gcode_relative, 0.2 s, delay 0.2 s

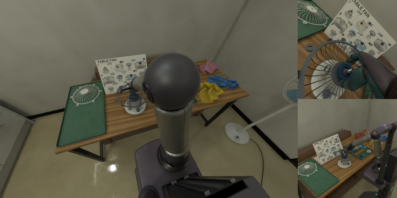R 502 97 142, -1 1 -100, 99 11 0, 48, tips 14 14 124, 24 77 126, 6 77 125, -10 43 56, -22 42 50. Base. Camera 12 131 707, 59 -18 -79, -30 -95 0

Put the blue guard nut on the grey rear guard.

G91 G1 X-0.1 Y0.3 Z-0.1 A0.2 B0.0 C-10.1 S33.4
